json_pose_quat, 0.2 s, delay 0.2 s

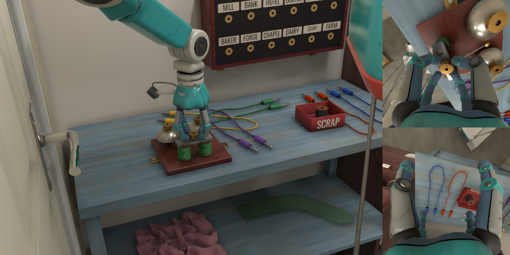R 483 14 981, 0 0 -100, 0 100 0, 126, tips 0 -73 123, 72 0 123, 0 72 123, -72 0 123. L 249 504 880, -1 0 -100, 58 82 -1, 30, tips 0 22 123, 22 0 123, 0 -22 123, -22 0 123. Base. Camera -566 302 1324, 86 22 -45, 22 -97 -5
{"right": {"position": [0.483, 0.014, 0.981], "rotation": [0.001, 0.000, -1.000, 0.000], "gripper": 0.126, "thumb": [0.000, -0.073, 0.123], "index": [0.072, 0.000, 0.123], "middle": [0.000, 0.072, 0.123], "ring": [-0.072, 0.000, 0.123]}, "left": {"position": [0.249, 0.504, 0.880], "rotation": [0.004, -0.304, -0.953, 0.003], "gripper": 0.030, "thumb": [0.000, 0.022, 0.123], "index": [0.022, 0.000, 0.123], "middle": [0.000, -0.022, 0.123], "ring": [-0.022, 0.000, 0.123]}, "base": [0.000, 0.000, 0.000]}

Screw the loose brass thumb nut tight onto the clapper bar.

{"left": {"position": [0.250, 0.505, 0.880], "rotation": [0.006, 0.140, -0.990, 0.002], "gripper": 0.031, "middle": [0.000, -0.022, 0.122]}}
